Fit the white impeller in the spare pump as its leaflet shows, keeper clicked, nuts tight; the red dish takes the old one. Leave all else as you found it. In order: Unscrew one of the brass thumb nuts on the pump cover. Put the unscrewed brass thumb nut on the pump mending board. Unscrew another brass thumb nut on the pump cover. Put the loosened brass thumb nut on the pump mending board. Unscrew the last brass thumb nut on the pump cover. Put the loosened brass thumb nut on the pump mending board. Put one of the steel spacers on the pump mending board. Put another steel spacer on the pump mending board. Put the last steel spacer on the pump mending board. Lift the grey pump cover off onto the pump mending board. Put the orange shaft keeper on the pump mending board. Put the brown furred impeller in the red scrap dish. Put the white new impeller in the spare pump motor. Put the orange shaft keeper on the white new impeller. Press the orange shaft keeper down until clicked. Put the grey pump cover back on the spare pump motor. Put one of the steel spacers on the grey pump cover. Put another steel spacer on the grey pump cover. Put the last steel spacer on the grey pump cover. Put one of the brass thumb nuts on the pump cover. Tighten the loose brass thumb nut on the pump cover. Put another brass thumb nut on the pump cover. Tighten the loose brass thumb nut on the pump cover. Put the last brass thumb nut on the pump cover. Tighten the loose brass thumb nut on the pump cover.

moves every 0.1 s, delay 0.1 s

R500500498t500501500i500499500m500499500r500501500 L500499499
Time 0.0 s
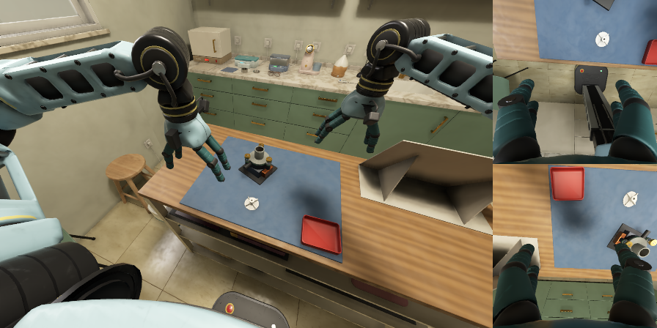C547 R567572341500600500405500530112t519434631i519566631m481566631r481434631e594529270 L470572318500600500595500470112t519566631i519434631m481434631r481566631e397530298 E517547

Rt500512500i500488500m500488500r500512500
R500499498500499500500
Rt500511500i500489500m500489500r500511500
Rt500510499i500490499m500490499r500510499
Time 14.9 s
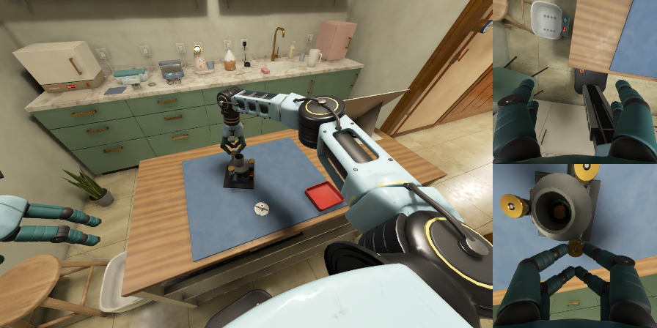C547 R485617383500600500403500476017t519484630i519518630m481505627r481494627e540551330 L417572272500600500588500547112t519566631i519434631m481434631r481566631e380530206 E472547

R492499492500438500500
R493499491501438500500
R495499490500438500500
R497499489500441500500
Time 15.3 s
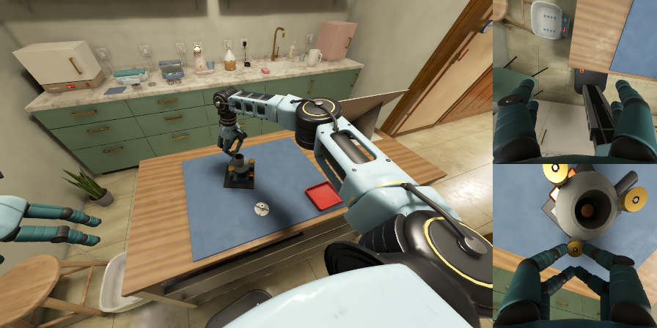C547 R483617382500600500443500418017t519484631i519517631m481505627r481494627e539552330 L417572272500600500588500547112t519566631i519434631m481434631r481566631e380530206 E472547

R499499492500458500500
R500499494
hold
R501499498500498500500
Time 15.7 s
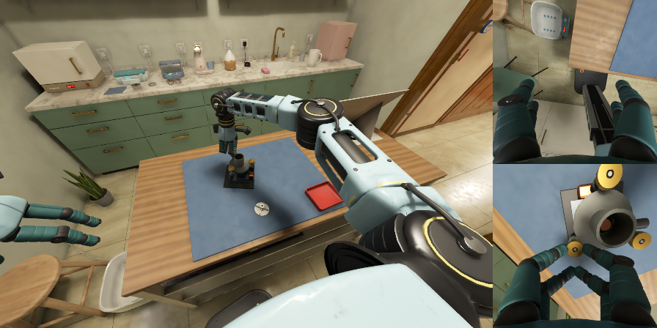C547 R482617380500600500485500401017t519484631i519517631m481505627r481494627e540552330 L417572272500600500588500547112t519566631i519434631m481434631r481566631e380530206 E472547

hold
hold
hold
R501499498500501500500t500508497i500488495m500494497r500506497
R501499499500505500500t500501500i500501500m500499500r500499500
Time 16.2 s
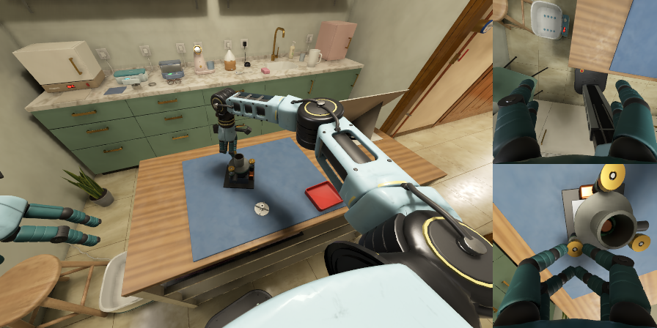C547 R482617380500600500486500401017t519484631i519517631m481505627r481494627e540552330 L417572272500600500588500547112t519566631i519434631m481434631r481566631e380530206 E472547

R502499502500522500500t500498500i500502500m500502500r500498500
R503499505500541500500t500496500i500504500m500504500r500496500
R505500506500555500500t500495500i500505500m500510501r500491501e494498499 Le500500501
R507500507500561500500t500495500i500506500m500512503r500489503
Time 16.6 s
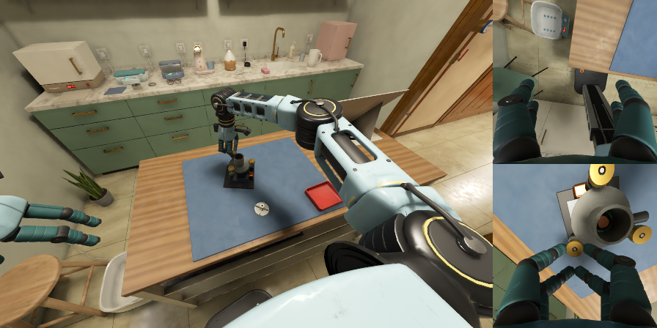C547 R482617381500600499458500409024t519480631i519520631m481508627r481491627e539552330 L417572272500600500588500547112t519566631i519434631m481434631r481566631e380530206 E472547

R508499506500562500500t500497500i500502500m500511503r500489503
R509498505500563500500t500499500m500508502
R510499503500563500500t500501500m500505501r500495501
R511499502500563500500i500499500m500503501r500497501
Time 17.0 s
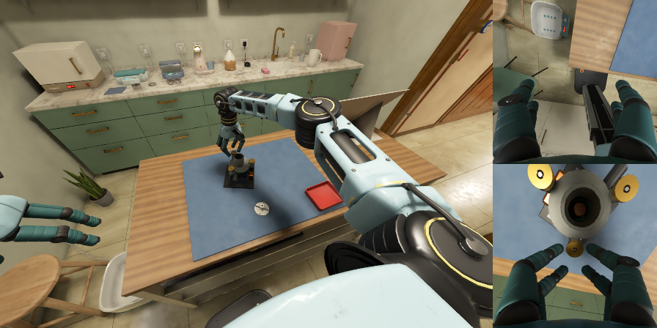C547 R485617383500600499409500459031t519476631i519524631m481520630r481480630e540551330 L417572272500600500588500547112t519566631i519434631m481434631r481566631e380530206 E472547

R512499500500563500500m500502501
R511499498500559500500
R508500498500542500500
R505500498500523500500
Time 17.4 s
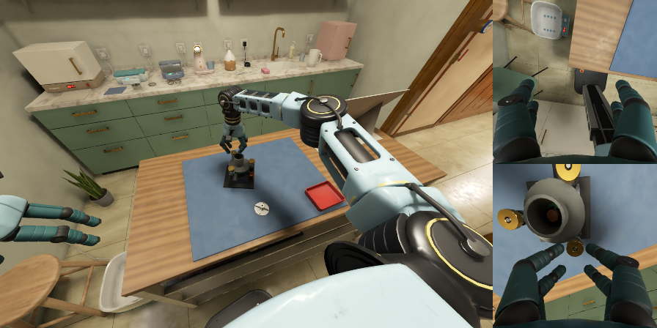C547 R488617383500600500404500528029t519478631i519523631m481522631r481478631e543550331 L417572272500600500588500547112t519566631i519434631m481434631r481566631e380530206 E472547

hold
hold
hold
hold
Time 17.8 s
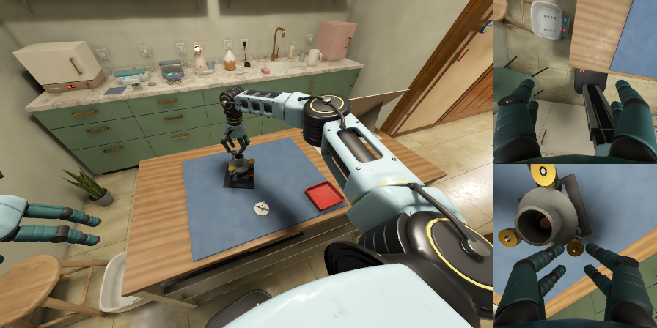C547 R489617383500600500408500540029t519478631i519523631m481522631r481478631e543550331 L417572272500600500588500547112t519566631i519434631m481434631r481566631e380530206 E472547

Rt500505500i500495500m500495500r500505500
R500499499500498500500
Rt500505500m500495500
R500499499500498500500t500505500i500501500m500495500r500505500
R501499499500498500500t500504498i500493498m500494498r500506498
R500499499500495500500t500509496i500486495m500488495r500512495
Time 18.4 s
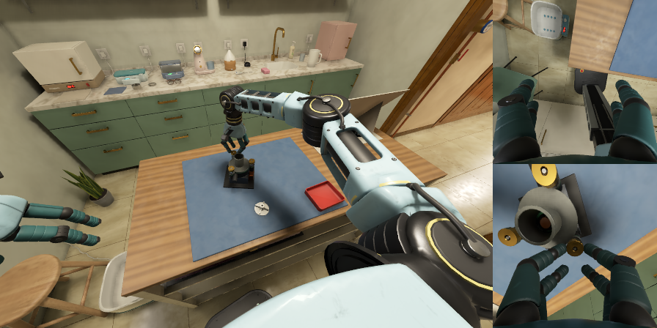C547 R488617383500600499408500538022t519482632i519520631m481516631r481484631e543550331 L417572272500600500588500547112t519566631i519434631m481434631r481566631e380530206 E472547

R497500499500478500500t500512494i500479491m500483492r500517492
R494499500501460500500i500480492m500486494r500513494
R492499499501446500500t500512496i500480492r500509496
R491499497500440500500
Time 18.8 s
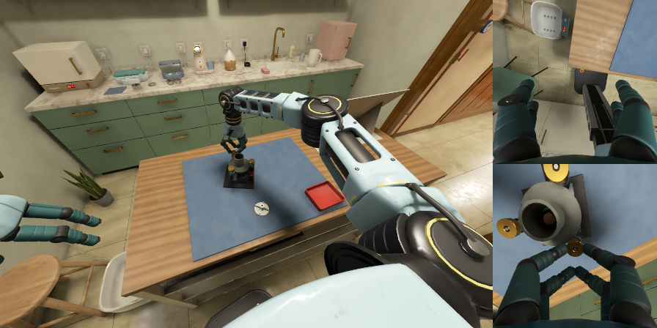C547 R487617384500600500401500511018t519484630i519518630m481506627r481494627e541551330 L417572272500600500588500547112t519566631i519434631m481434631r481566631e380530206 E472547

R491499496500439500500
R492499494500438500500
R493499492500438500500
R494499491500438500500
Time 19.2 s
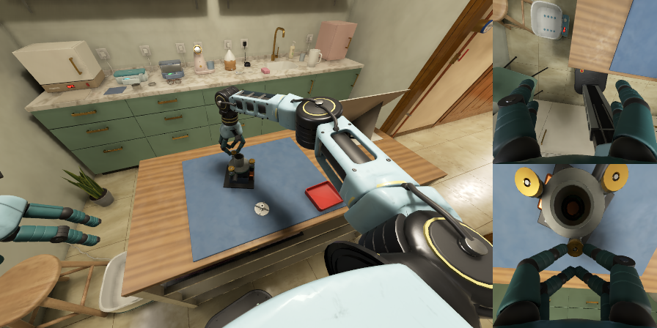C547 R484617383500600500417500444018t519484630i519518630m481506627r481494627e539551330 L417572272500600500588500547112t519566631i519434631m481434631r481566631e380530206 E472547

R496499490500438500500
R497499490500441500500
R499499492500458500500
R500499495500477500500
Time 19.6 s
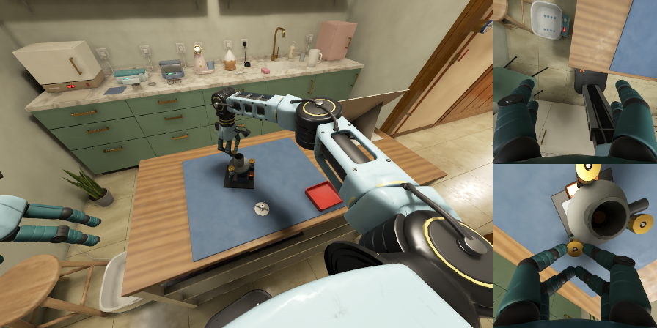C547 R482617380500600500473500404018t519483630i519517630m481506627r481494627e540552330 L417572272500600500588500547112t519566631i519434631m481434631r481566631e380530206 E472547

hold
Rt500511496i500484494m500495498r500504498
Rt500507498i500490497m500501501r500499501
Rt500505499i500492498m500503502r500497502
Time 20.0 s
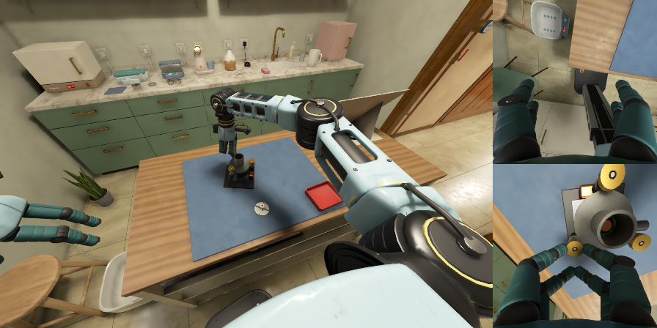C547 R482617380501600500485500401019t519483631i519518631m481508628r481492628e540552330 L417572272500600500588500547112t519566631i519434631m481434631r481566631e380530206 E472547

Rt500503500i500496499m500501501r500499501
R502499499500501500500t500501500i500499500m500499499r500501499
R502499501500512500500t500498500i500502500m500500499r500500499
R503499504500531500500t500496499i500504499m500503499r500497499
R505500506500549500500m500504500e494498499 Le500500502
R506500507500559501500r500497500
